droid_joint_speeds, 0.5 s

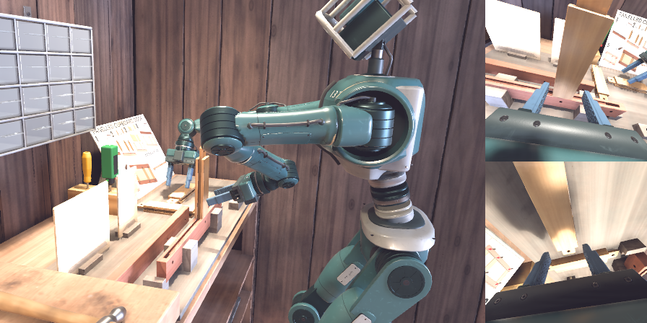R joints 75 21 -83 30 107 -76 -84, 634 -204 837, 1 43 -90, -100 4 1, 62. L joints 88 20 -128 132 6 -102 -53, 419 80 907, 91 -1 -42, -1 -100 1, 64. Torso joints 383. Base. Camera 145 1108 1279, 19 -95 -24, -98 -20 5

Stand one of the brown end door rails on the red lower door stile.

[-0.07, -0.11, 0.03, -0.21, -0.01, 0.04, -0.13, 0.44, 0.00, 0.00, 0.00, 0.00, 0.00, 0.00, 0.00, 0.42, 0.000, 0.000, 0.000, 0.000]
